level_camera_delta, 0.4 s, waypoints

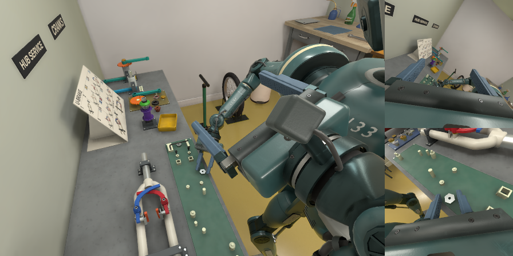R 9 672 548, -33 60 -73, -92 -1 40, 37. L 50 160 243, -43 7 90, 82 -38 42, 110. Base. Camera 1518, -3 63 77, 100 5 0

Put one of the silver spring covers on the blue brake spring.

R500503500500500500500 L500500500 B500500500
